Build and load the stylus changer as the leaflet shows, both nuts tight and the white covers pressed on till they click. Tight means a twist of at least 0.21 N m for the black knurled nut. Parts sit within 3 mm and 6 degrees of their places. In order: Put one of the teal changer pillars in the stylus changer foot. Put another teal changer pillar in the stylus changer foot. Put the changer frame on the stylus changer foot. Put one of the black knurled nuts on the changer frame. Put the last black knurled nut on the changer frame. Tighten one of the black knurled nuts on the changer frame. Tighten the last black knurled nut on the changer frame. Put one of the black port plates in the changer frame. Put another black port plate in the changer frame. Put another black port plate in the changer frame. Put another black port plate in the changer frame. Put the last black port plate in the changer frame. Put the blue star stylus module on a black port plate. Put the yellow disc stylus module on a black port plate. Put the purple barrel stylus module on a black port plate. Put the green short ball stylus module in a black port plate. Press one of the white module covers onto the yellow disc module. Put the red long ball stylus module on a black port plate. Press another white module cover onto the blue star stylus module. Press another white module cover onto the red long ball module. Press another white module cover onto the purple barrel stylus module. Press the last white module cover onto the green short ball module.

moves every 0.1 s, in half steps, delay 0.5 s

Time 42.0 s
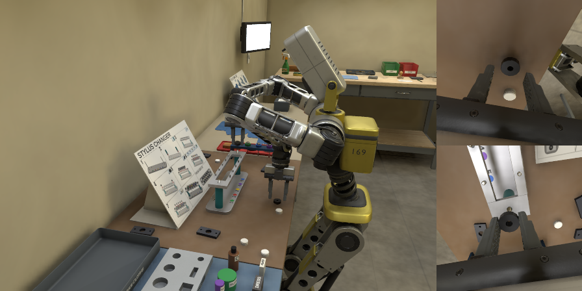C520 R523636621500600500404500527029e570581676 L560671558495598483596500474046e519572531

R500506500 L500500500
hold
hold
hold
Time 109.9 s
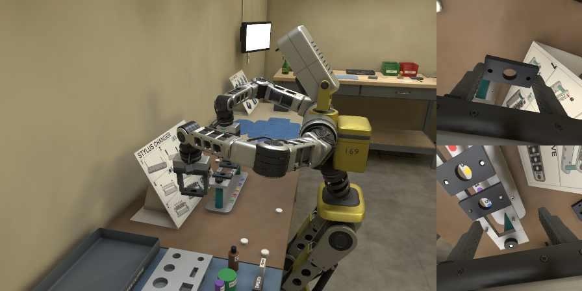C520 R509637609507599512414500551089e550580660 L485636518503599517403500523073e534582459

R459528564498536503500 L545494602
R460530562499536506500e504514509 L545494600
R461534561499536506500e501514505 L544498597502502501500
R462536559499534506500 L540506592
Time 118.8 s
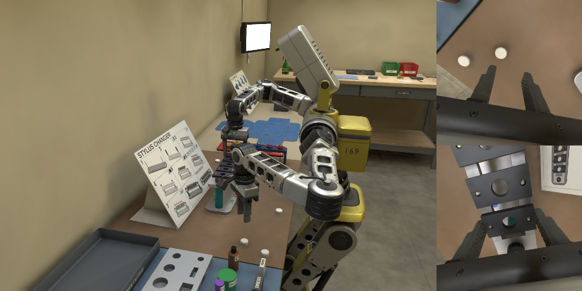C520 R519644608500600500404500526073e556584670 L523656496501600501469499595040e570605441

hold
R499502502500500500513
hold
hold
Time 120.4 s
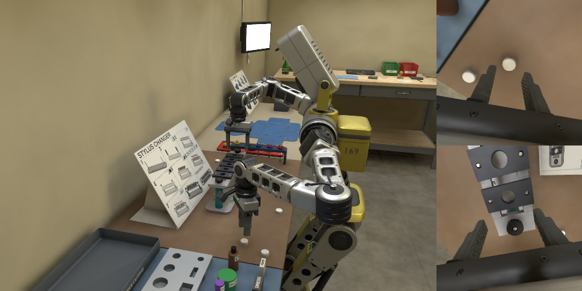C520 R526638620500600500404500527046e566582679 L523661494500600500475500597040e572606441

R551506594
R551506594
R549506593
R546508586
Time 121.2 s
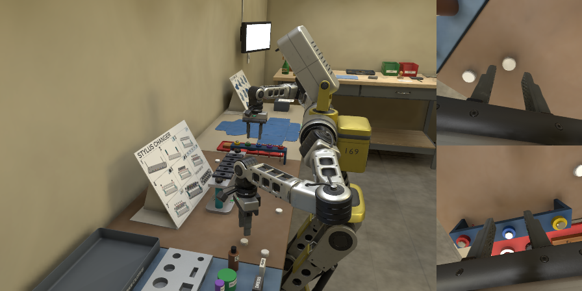C520 R547640660499600499404500526044e610592696 L523661494500600500475500597040e572607441

hold
hold
hold
hold
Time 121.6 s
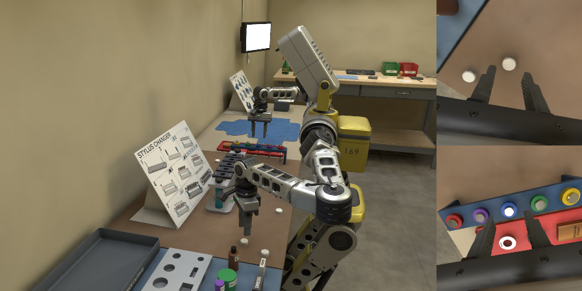C520 R552643669500600500404500526044e619595695 L523661494500600500475500597040e572606441

R500520500
R500540500
R500548500
R500544500
R501532498
R500516500500502500500
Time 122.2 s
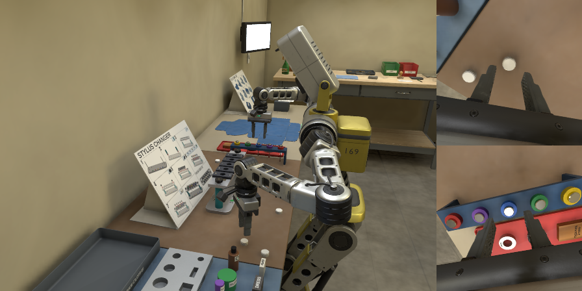C520 R552644669500600500404500526044e619595695 L523661494500600500475500597040e572606441

hold
hold
R498500499500500500460
R498500499500500500460
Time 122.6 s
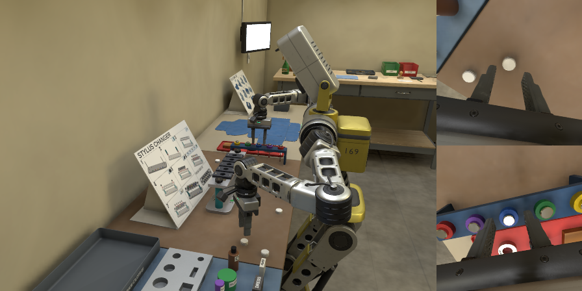C520 R552654669500600500404500526044e619597695 L523661494500600500475500597040e572606441

R500500500500500500461
hold
R500496500
R500482500
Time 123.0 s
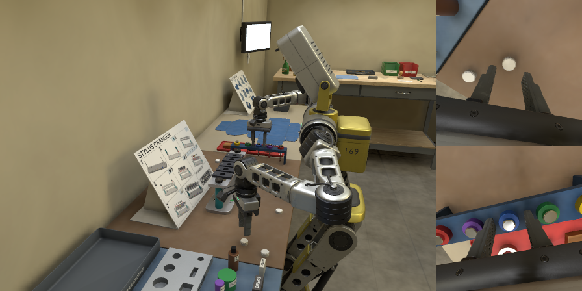C520 R552655669500600500404500527044e619597695 L523661494500600500475500597040e572606441

R500462500
R500432500
R497408493
R484410469e458472500
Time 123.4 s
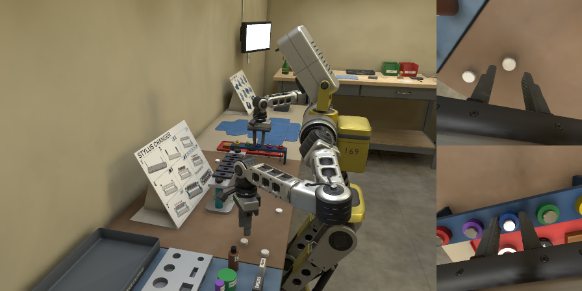C520 R552654669500600500404500527028e619597696 L523661494500600500475500597040e572606441

R468426441e430462500
R457442420e413452494
R452452410e403452486
R451460407
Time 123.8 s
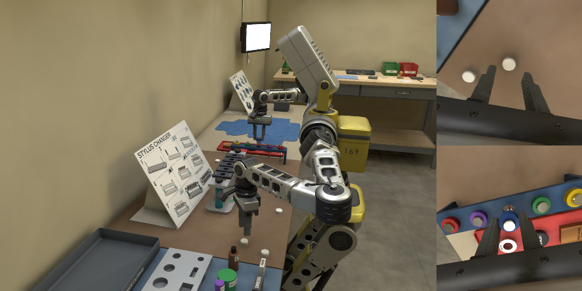C520 R552641669500600500404500527028e618595696 L523661494500600500475500597040e572606441

R450466404
R449476403500502500500
R447484402
R448494401e408470444
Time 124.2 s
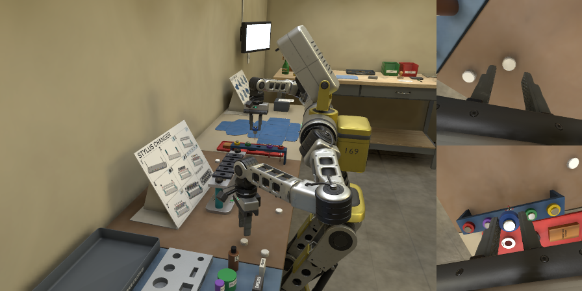C520 R543627653500600500404500527028e601585694 L523661494500600500475500597040e572606441

R448502401e415472436
R449506403e419480432
R451508412e428490433
R466518440e453500455
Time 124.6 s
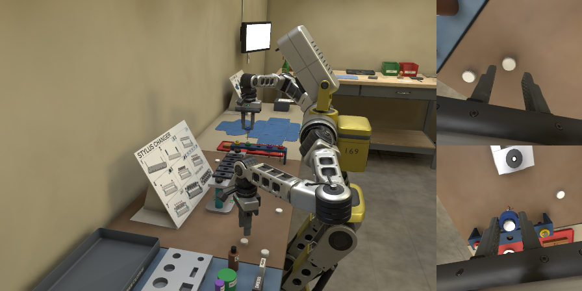C520 R532622632501600501404500528028e579578686 L523661494500600500475500597040e572606441

R484526472
R495518492499502502500
R498506499
hold
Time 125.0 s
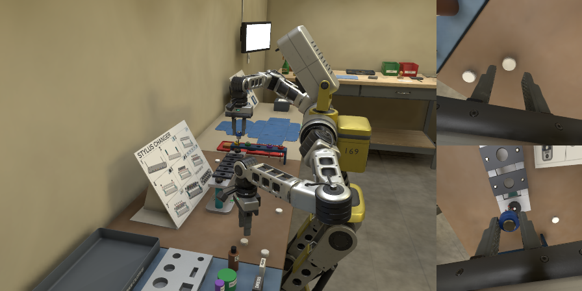C520 R521623612501600501404501528028e561573671 L523661494500600500475500597040e572606441

hold
R501508503
R502518501
R502532501
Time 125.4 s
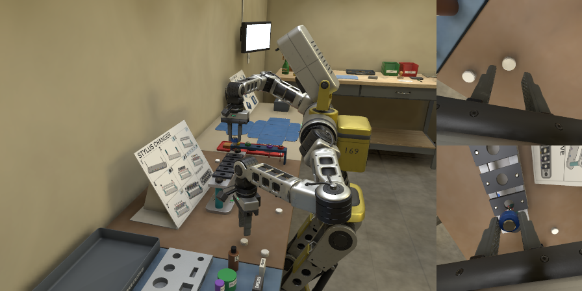C520 R519626608500600500404500529028e558574669 L523661494500600500475500597040e572606441

R500542500
R500550500
R500550500
R500542500
R500528500500500500513
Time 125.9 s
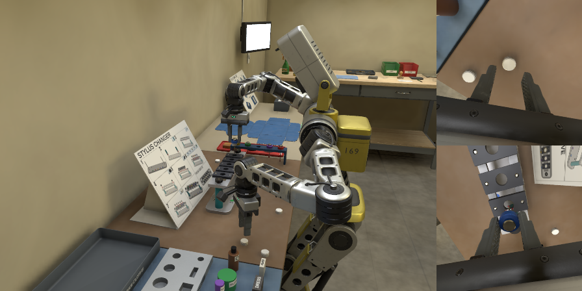C520 R519629608500600500404500529028e558576669 L523661494500600500475500597040e572606441

R500516500
Re502496501
hold
hold
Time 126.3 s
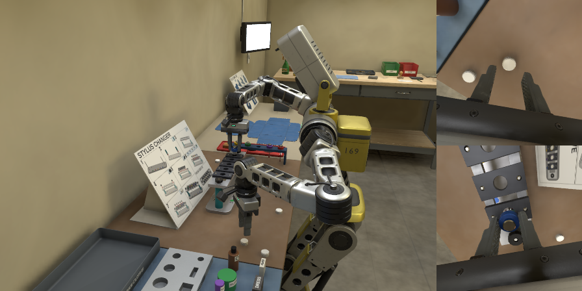C520 R519639608500600500404500529028e556581670 L523661494500600500475500597040e572606441

hold
hold
hold
R500496500
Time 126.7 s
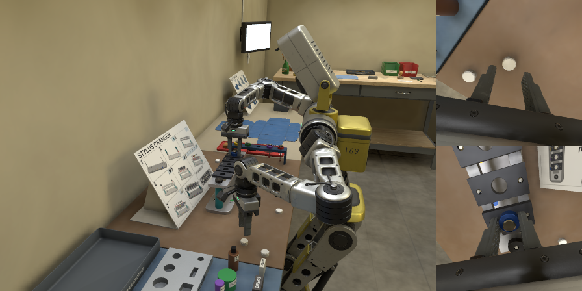C520 R519642608500600500404500529028e556582670 L523661494500600500475500597040e572606441

R500484500
R499470506
R502472536
R507482570498500499503e546496544
R510494595e562502556
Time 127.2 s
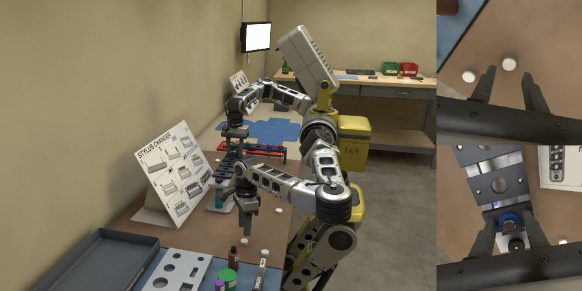C520 R520642608500600500404500529041e556582670 L523661494500600500475500597040e572606441

R509504604500498500500
R508508606
R509508608
R509508608
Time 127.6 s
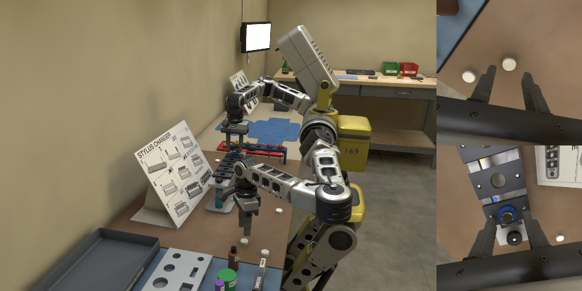C520 R520637613500600500404500529043e561580675 L523662494500600500475500597040e572606441

R510508607e565512532
R508508606500498500500
R507506607
R508508606
